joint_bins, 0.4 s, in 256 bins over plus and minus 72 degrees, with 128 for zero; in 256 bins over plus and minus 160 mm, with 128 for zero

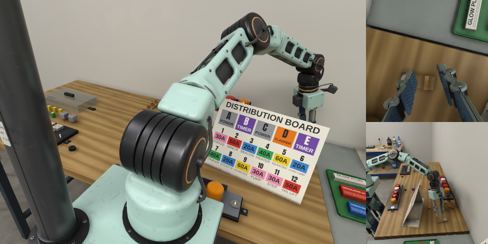R joints 5 64 -41 56 30 54 25, 679 -334 131, 15 -28 -95, -87 -49 1, 38. Torso joints 435. Base. Camera -225 -112 558, 82 28 -49, 36 -93 8

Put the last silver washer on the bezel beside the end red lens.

129 145 131 108 128 128 135 70 128 128 128 128
